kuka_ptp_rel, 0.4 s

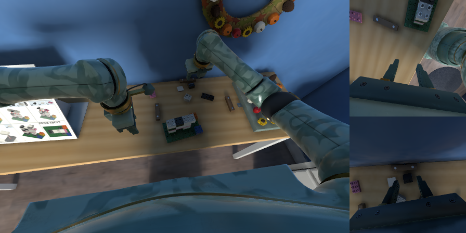R joints 60 23 -47 87 74 -111 68, 614 -162 78, 32 5 -95, 15 -99 0, 46. L joints 91 36 -90 130 115 -110 49, 365 107 135, 0 -1 -100, -99 -15 0, 46. Torso joints 254. Base. Camera 167 -8 529, 47 -6 -88, -13 -99 0

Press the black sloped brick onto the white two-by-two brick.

R: PTP_REL {A1 -0.81, A2 -0.99, A3 -0.46, A4 -2.42, A5 -3.38, A6 3.97, A7 -2.56}
L: PTP_REL {A1 -5.17, A2 24.41, A3 3.61, A4 7.41, A5 -3.27, A6 2.77, A7 -18.41}
